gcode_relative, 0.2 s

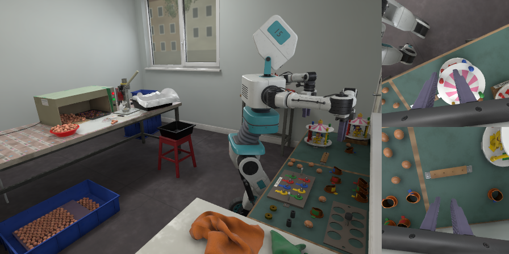R 440 -239 912, 0 0 -100, 79 61 0, 26. L 375 67 969, 1 0 -100, 79 61 0, 38. Base. Camera -392 -1486 1448, -2 95 -33, 100 0 -4

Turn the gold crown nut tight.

T2 G91 G1 X-40.0 Y16.9 Z-16.1
